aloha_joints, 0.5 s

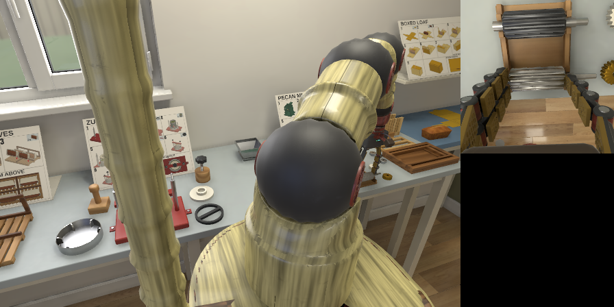R joints 45 71 11 45 0 52 -50, 594 -569 57, 0 0 -100, 8 -100 0, 72. Torso joints 415. Base. Camera -240 148 690, 86 -17 -48, -22 -98 -4
[0.790, 1.236, 0.199, 0.788, -0.003, 0.908, -0.868, 0.55, 0.415, 0.000, 0.000, 0.000]

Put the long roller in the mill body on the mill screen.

[0.778, 1.051, 0.200, 0.895, -0.004, 0.983, -0.855, 0.48, 0.415, 0.000, 0.000, 0.000]
